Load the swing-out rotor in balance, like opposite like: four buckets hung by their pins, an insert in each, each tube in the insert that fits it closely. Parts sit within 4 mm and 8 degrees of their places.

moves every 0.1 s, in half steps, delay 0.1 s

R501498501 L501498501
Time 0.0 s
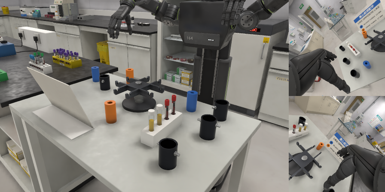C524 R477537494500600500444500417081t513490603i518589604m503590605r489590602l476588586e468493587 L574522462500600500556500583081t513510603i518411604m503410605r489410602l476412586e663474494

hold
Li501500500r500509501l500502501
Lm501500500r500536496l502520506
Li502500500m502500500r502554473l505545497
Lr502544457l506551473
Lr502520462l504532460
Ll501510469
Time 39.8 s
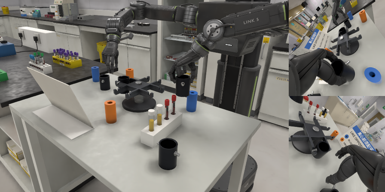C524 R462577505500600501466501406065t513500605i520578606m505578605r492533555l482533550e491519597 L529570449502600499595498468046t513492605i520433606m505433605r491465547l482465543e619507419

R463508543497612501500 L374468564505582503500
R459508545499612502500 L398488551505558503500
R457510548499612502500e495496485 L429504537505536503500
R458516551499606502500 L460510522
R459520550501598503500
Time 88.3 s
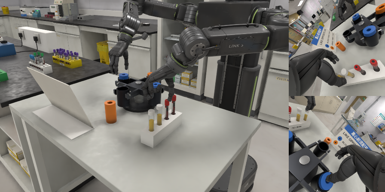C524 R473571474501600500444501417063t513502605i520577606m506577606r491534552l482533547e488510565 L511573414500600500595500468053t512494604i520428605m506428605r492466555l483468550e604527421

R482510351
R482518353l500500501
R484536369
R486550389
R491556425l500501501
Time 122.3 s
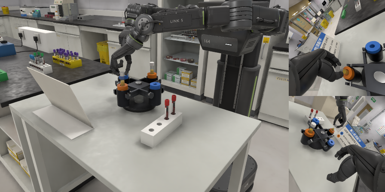C524 R480562528499600500461500408053t513506605i520572605m506572605r491534555l482533550e506524623 L477567457501600498600499494015t512476604i520448605m505448605r492465551l482466546e574516444

hold
hold
hold
Rt500505500i500495500m499495500l501499501 Lt500498499i500501500m500501499
R505498496 L502496501t500499500i500501500m500501500
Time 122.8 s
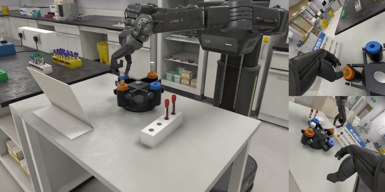C524 R480562528499600500461500408053t513506605i520572605m506571605r491534555l482533550e506524623 L477567457500600498600499494015t512476604i520448605m505448605r492465551l482466546e574516444

R507500474500496500500t500505500i500495500m500495500 Lt500501500i500499500m500499500
R513500447500492500500t499500500i500499500m500499500 L503492499t500502500i500498500m500498500
R518504409500486500500t500504500i500498500m500498500r500500499l500500499 L504476500t500502500i500497500m500497500
R524504380500480500500t500501500r500499500e439438395 L509460497t500503500i500497500m500497500
R531506359498472499500t500502500e437434369 L540448490t500508500i500491500m500491500r500500502l500500501e532462476
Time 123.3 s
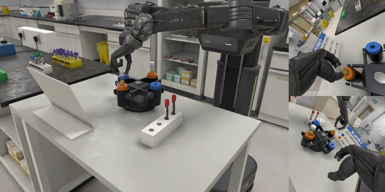C524 R481563520499600500466500406042t513512605i520566605m505566605r491534555l482532550e499518613 L477565457500600498600499494020t512478604i520446605m505445605r492465551l482466546e574515444

R536506347498466499500t500504500i500497500m500497500r500500499l500501499 L578446479500502500500t500508500i500490500m500490500e565454447
R544506343498462499500t500501500i500499500m501500500r500500501l500500501 L619454467500504500500l500500501e602450423
R549506342497458501500i500501500m500501500l500500501 L646468461503506499500r500500502l500500501e627460413
R555506343497456501500i500501500 L661482456503506499500l500500501
R562508345497454501500 L668492456503508499500l500500501
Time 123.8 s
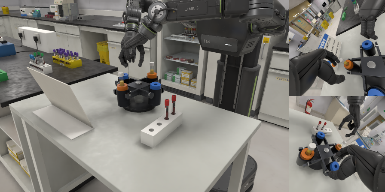C524 R488564490501600501489501401039t513514605i520565605m505565605r491534556l482533550e490508584 L495557451500600498600500492038t512486604i520435605m505435605r492466554l481466548e594506430

R568508349497454501500 L669496454501508498500l500500501
R578508353497454501500e506514342 L671500455502508497500r500501501e660508446
R588506359497456501500e517518347 L671500455502508497500e663514460
R596506365497458501500e529522350 L670502457504508498500e667522474
R603508369497460501500e540530352 L670504457502508497500l501501501
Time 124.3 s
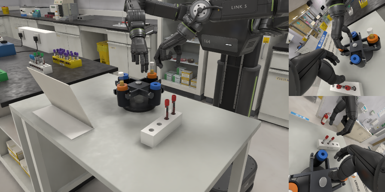C524 R501566461500600501520501402039t513513605i520565605m505565605r491534556l482533550e490510553 L527556442499600499599501487039t512487604i520435605m505435605r492466555l481466549e626507418

R606512375497464501500e549534360 L667508458502508497500
R602516385497468501500e556534372 L659512459l501501501
R594522398497474501500 L646518465501506498500
R572526420 L614524474501504498500
R551530447497490501500 L583526482
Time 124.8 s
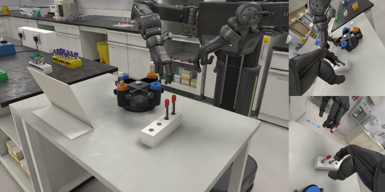C524 R520569437500600501541501409039t513513605i520565605m505565605r491534556l482533550e500517529 L558558433499600500599501483039t512487604i520435605m505435605r492467556l482467550e657516420

R528524471 L547522490
L523512498
hold
hold
hold
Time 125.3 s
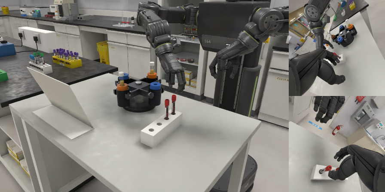C524 R525573431500600500544500410039t513513605i520565605m505565605r491534556l482533550e503519524 L566562431500600500598500482039t512487604i520435605m505435605r492467556l482467550e663519422

hold
hold
hold
R498498506
R496498507 L498498503
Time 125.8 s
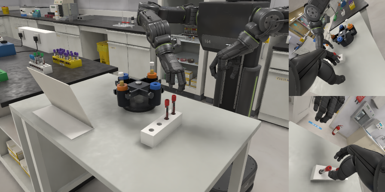C524 R525573431500600500544500410039t513513605i520565605m505565605r491534556l482533550e503519524 L566562431500600500598500482039t512487604i520435605m505435605r492467556l482467550e663519422

hold
hold
L500500504
hold
hold
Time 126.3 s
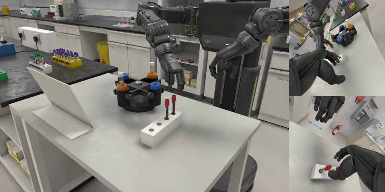C524 R525573432500600500544500410039t513513605i520565605m505565605r491534556l482533550e503519525 L566562431500600500598500482039t512487604i520435605m505435605r492467556l482467550e662519422

hold
hold
hold
hold
hold
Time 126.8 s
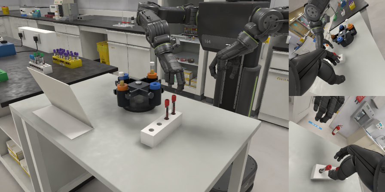C524 R525573432500600500544500410039t513513605i520565605m505565605r491534556l482533550e503519525 L566562431500600500598500482039t512487604i520435605m505435605r492467556l482467550e662519422

hold
hold
R502510504t500505500i500495500m500495500
R502524504
R502536504t500505500i500495500m500495500
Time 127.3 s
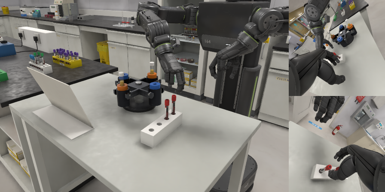C524 R525573432500600500544500410035t513515605i520562605m505563605r491534556l482533550e503520525 L566562431500600500598500482039t512487604i520435605m505435605r492467556l482467550e662519422

R501542503t500505500i500495500m500495500
R501538503t500504500i500495500m500495500
R501530503t500504500i500495500m500495500
Rt500505500i500495500m500495500
Rt500505500i500495500m500495500
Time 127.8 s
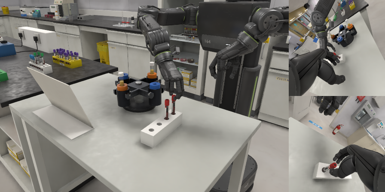C524 R525581432500600500544500410021t513522605i520555605m505555605r491534556l482533550e503524524 L566562431500600500598500482039t512487604i520435605m505435605r492467556l482467550e662519422

R501502503t500505500i500495500m500495500
Rt500505500i500494500m500495500
Rt500505500i500494500m500495500
Rt500502500i500497500m500499500
Rt500507498i499498499m500498499r500500499l501500499
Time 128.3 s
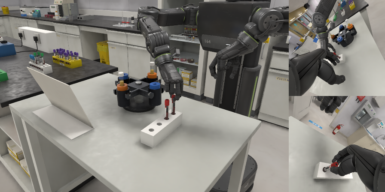C524 R525581432500600500544500410010t513526605i521548606m505549606r491534556l482533550e503524524 L566562431500600500598500482039t512487604i520435605m505435605r492467556l482467550e662519422

Rm500498498r500500497l501500498
hold
Rt500505498l500500498
Rr500501498
hold
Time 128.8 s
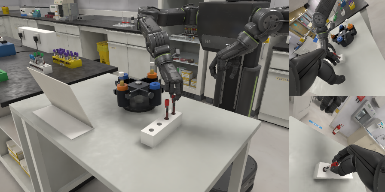C524 R525581432500600500544500410010t513527605i520549606m505550605r491534553l482533548e503524524 L566562431500600500598500482039t512487604i520435605m505435605r492467556l482467550e662519422

Rr500501498l500501499
hold
hold
hold
hold
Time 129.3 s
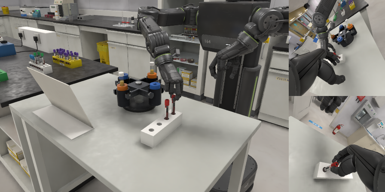C524 R525581432500600500544500410010t513527604i520549606m505550605r491535551l482534547e503524524 L566562431500600500598500482039t512487604i520435605m505435605r492467556l482467550e662519422

R500478504e501488498
R500452504e501470503
R498414506e501452503
R495386508e500444507
R480368528501498498500e490440527
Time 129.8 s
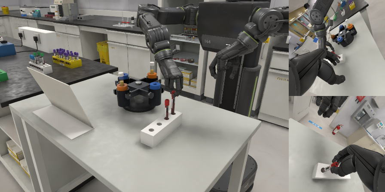C524 R525574432500600500544500410010t513527604i520549606m505550605r491535551l482534547e502518525 L566562431500600500598500482039t512487604i520435605m505435605r492467556l482467550e662519422

R460364548e480440546
R434380577e464448574
R416404598e454464594
R399434616e449482610
R391458625e451496618
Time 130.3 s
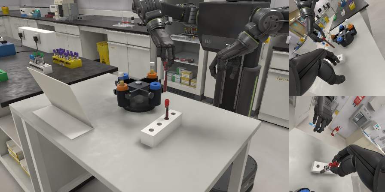C524 R514551443500600500544500410010t513527604i520549606m505550605r491535551l482534547e496508540 L566562431500600500598500482039t512487604i520435605m505435605r492467556l482467550e662519422

R388476630e457506620
R387486632e463514617
R387490632e472518615
R387496632e479522607
R391502625e487522598
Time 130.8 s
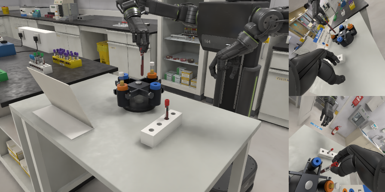C524 R493546468500600499545499410010t513527604i520549606m505550605r491535551l482534547e488510563 L566562431500600500598500482039t512487604i520435605m505435605r492467556l482467550e662519422

R402508616
R422518592
R445524567
R468522539
hold
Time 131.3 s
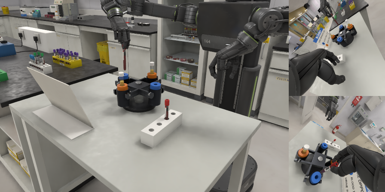C524 R477549487501600500545499411010t513527604i520549606m505550605r491535551l482534547e487515576 L565562431500600500598500482039t512487604i520435605m505435605r492467556l482467550e662519422

R495506508
L502498501
hold
hold
hold
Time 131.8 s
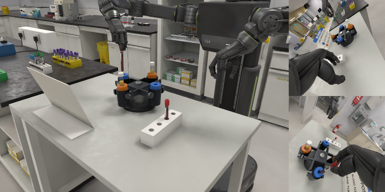C524 R475550488501600500545500411010t513527604i520549606m505550605r491535551l482534547e487515577 L565562431500600500598500482039t512487604i520435605m505435605r492467556l482467550e662519422

hold
hold
R504498500
hold
hold
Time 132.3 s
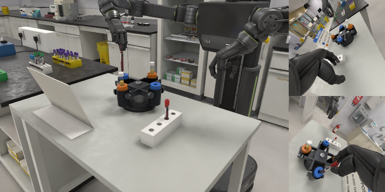C524 R475550488501600500545500411010t513527604i520549606m505550605r491535551l482534547e487515577 L565562431500600500598500482039t512487604i520435605m505435605r492467556l482467550e662519422

hold
hold
hold
hold
hold
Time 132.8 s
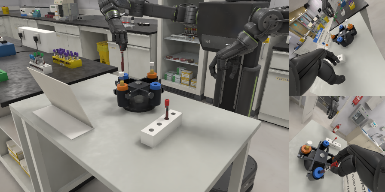C524 R475550488501600500545500411010t513527604i520549606m505550605r491535551l482534547e487515577 L565562431500600500598500482039t512487604i520435605m505435605r492467556l482467550e662519422

hold
hold
R501500503
R501508503497500498500
R501514506496500495500
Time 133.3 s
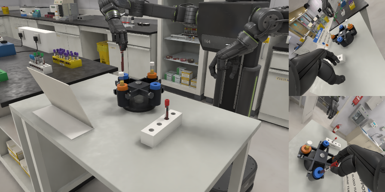C524 R475550488501600500545500411010t513527604i520549606m505550605r491535551l482534547e487515577 L565562431500600500598500482039t512487604i520435605m505435605r492467556l482467550e662519422

R501522506
R502524504
R502530504
R503536502
R502542501
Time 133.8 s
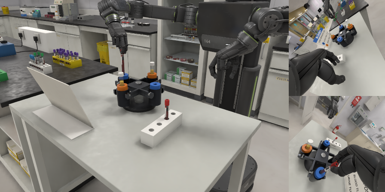C524 R476555489503600499545498411010t513527604i520549606m505550605r491535551l482534547e487518578 L565562431500600500598500482039t512487604i520435605m505435605r492467556l482467550e662519422

R502544501e499516502
R501544503e498512499
R501542503
R502538504
R503530502
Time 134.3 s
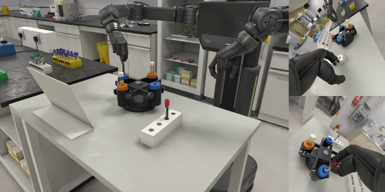C524 R476563489503600499545498411010t513527604i520549606m505550605r491535551l482534547e487521579 L565562431500600500598500482039t512487604i520435605m505435605r492467556l482467550e662518422

R502522501
R502516501
hold
hold
hold
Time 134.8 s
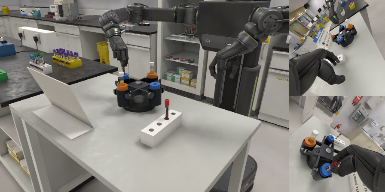C524 R476567489503600499545498411010t513527604i520549606m505550605r491535551l482534547e487523579 L565562431500600500598500482039t512487604i520435605m505435605r492467556l482467550e662518422

hold
hold
hold
hold
hold
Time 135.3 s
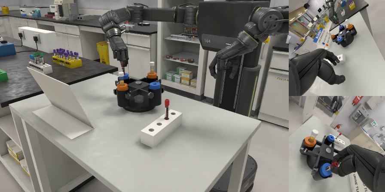C524 R476567489503600499545498411010t513527604i520549606m505550605r491535551l482534547e487523579 L565562431500600500598500482039t512487604i520435605m505435605r492467556l482467550e662518422

hold
hold
R501498503t501502500m500499500 L473502497500502500500
R501496503t500501500i500499500m500499500 L442506491500504500500
Rt500499500i500501500m500501500 L399512483500508500500
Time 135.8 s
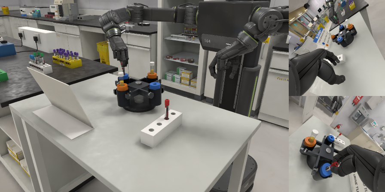C524 R476567489503600499545498411011t513526605i520549606m505550605r491535551l482534547e487522579 L564562431500600500598500482039t512487604i520435605m505435605r492467556l482467550e659517421

R499494502t500499500i500502500m500502500 L369518478500512500500
R501482503t500498500i500503500m500503500 L348520474500516500500
R501466506498502499500t500497500i500503500m500503500 L339522473499516502500e331496486
R505446522500506500500t500493500i500510500m500507500r500500502l500500501 L341526474499516502500e332508499
R508436548500512500500t500495500i500508500r500499502l500499502 L353532477498512503500e344520509
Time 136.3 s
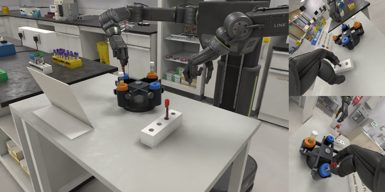C524 R475564489503600498544497410017t513523605i520552606m505554606r491535551l482534547e487521580 L537566426502600501596499473039t512487604i520435605m505435605r492467556l482467550e629515416

R513446584502524501500r500499503 L387538484498510503500e380528513
R515464617502536501500l501499502 L421540490e416530513
R520484639502546501500r500500502 L458530495e450524508
R522496647502548501500 Le473514504
R520510639502544501500
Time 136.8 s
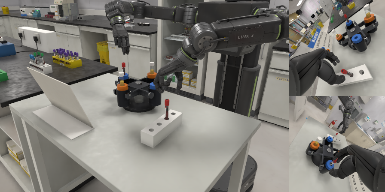C524 R477556508501600498525498403028t513519605i520560606m505559606r492534555l482532549e494520604 L518572423501600500595499467039t512487604i520435605m505435605r492467556l482467550e613519419

R518518621502536501500
R513528591503524499500
R511532561503514499500
R506526535
hold
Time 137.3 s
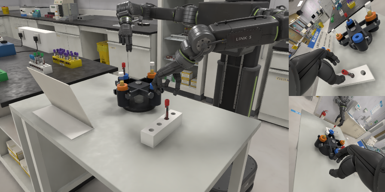C524 R480561528500600499505499400028t513519605i520560606m505559606r492534555l482532550e504525620 L518573423500600500595500468039t512487604i520435605m505435605r492467556l482467550e613520419

R503504507
hold
hold
hold
hold
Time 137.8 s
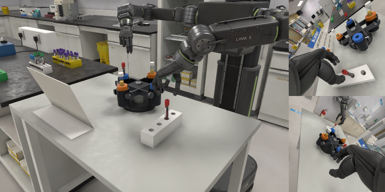C524 R480562529500600499505499400028t513519605i520560606m505559606r492534555l482532550e504525621 L518573423500600500595500468039t512487604i520435605m505435605r492467556l482467550e613520419

hold
R503498499 L504500498
hold
hold
hold
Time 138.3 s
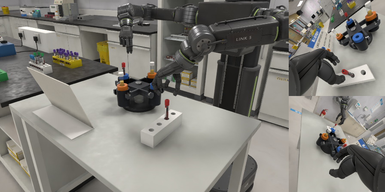C524 R480562529500600499505499400028t513519605i520560606m505559606r492534555l482532550e504525621 L518573423500600500595500468039t512487604i520435605m505435605r492467556l482467550e613520419

hold
hold
hold
Lm500501500
L503510502t500495500i500504500m500505500
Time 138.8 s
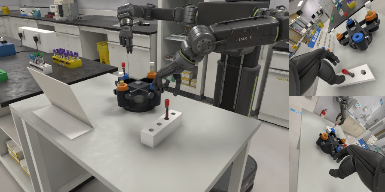C524 R480562529500600499505499400028t513519605i520560606m505559606r492534555l482532550e504525621 L518573423500600500595500468039t512487604i520435605m505435605r492467556l482467550e613520419

L503522502502500501500
L503534502i500504500m500505500
L502540501t500496500i500504500m500505500
L503536499i500504500m500505500
L502528501t500496500i500504500m500505500
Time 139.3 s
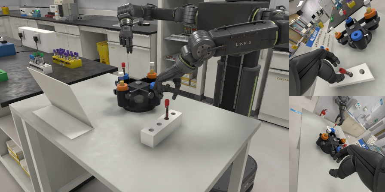C524 R480562529500600499505499400028t513519605i520560606m505559606r492534555l482532550e504525621 L518578423500600501595500468027t512481604i520441605m505442605r492467556l482467550e612523418

L502516501t500496500i500504500m500505500
Lt500496500i500504500m500505500
Lt500496500i500504500m500505500
Lt500496500i500504500m500505500
Lt500496500i500504500m500505500
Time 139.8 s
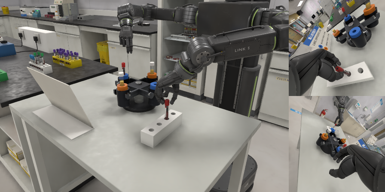C524 R480562529500600499505499400028t513519605i520560606m505559606r492534555l482532550e504525621 L518581423500600501595500468015t513476604i520447605m505450606r492467556l482467550e612524418

Lt500501500i500504500m500501499
Lt500501500i500504500m500500499
Li500504500
Li500505500
Li500505500
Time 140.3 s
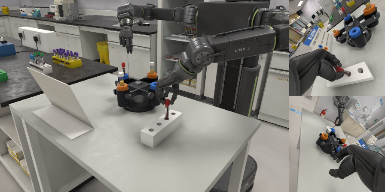C524 R480562529500600499505499400028t513519605i520560606m505559606r492534555l482532550e504525621 L518581423500600501595500468012t513476605i520453605m505451605r492467556l482467550e612524418

Lt500494498i499501499m500502499r500500499
Lt501492498i499500499r500500498l500500498
Li499501499m500502500r500500497
Li500503499l500500498
Lt500495500m500503499l500499498
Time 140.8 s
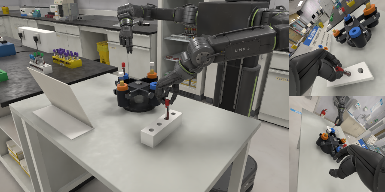C524 R480562529500600499505499400028t513519605i520560606m505559606r492534555l482532550e504525621 L518581423500600501595500468010t513474604i520452606m505451605r492467553l482467548e612524418

L504496500r500499498
L504478500
L504454500e502474501
L501418506e505454503
L499390513
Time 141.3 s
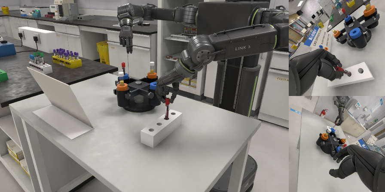C524 R480562529500600500505500400028t513519605i520560606m505559606r492534555l482532550e504525621 L518578423500600501595500468010t513475605i521453605m505451605r492466551l482466546e613521418

L491378544
L483380579
L473394613
L469412634e460432529
L468432639500500500500
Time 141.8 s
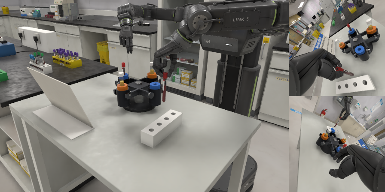C524 R480562529500600500505500400028t513519605i520560606m505559606r492534555l482532550e504525621 L515556435500600500595500468010t513475605i521453605m505451605r492466551l482466546e610509421

L470450633
L476476608
L484498577
L492508545
hold
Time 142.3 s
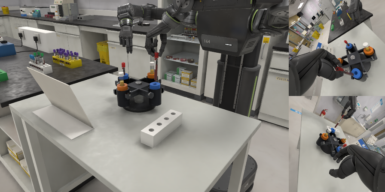C524 R480562529500600499505499400028t513519605i520560606m505559606r492534555l482532550e504525621 L509549457500600500595500468010t513475605i520453605m505451605r492466551l482466546e602501427

hold
hold
Lt501495498i499503499
hold
hold
